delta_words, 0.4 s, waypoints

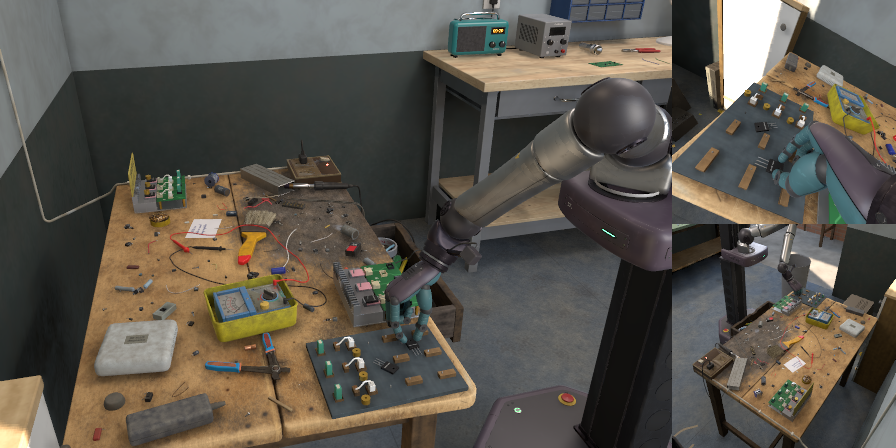R 131 687 882, 6 97 -22, -98 2 -22, 3, tips 15 33 125, 16 60 125, 6 43 74, -10 40 66, -21 39 60. Base. Camera 714, 0 46 89, 100 1 0

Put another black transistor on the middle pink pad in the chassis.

R down 1 tipaway 0 close 3t500505500i501495500m500500499r500500499l500500499 B501500500
